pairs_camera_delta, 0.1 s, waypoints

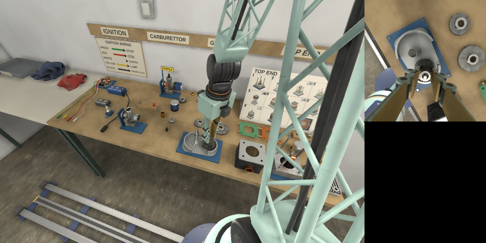R 128 66 728, 0 70 72, 79 -44 43, 30. Base. Camera 669, 0 -70 -71

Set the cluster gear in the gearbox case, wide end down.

position x=+0 y=+4 z=+4 rotation rx=-0.4 ry=-0.4 rz=-0.8 grip=-30 | base forward=+0 left=+0 turn_left=+0.0
